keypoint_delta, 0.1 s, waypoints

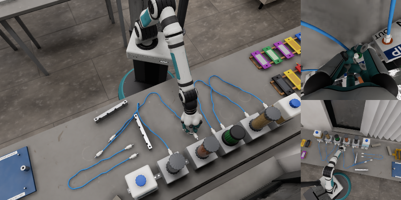R 229 1048 315, 22 86 -45, 37 -50 -78, 23, tips 0 25 106, 9 0 143, -15 -19 78, 4 -8 125, -9 0 142. Base. Camera 1097, 0 90 43, 100 0 0

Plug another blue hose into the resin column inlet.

R505503493489508521497508508t500502495i479502485m503502515r507492485l521502485 B500500501
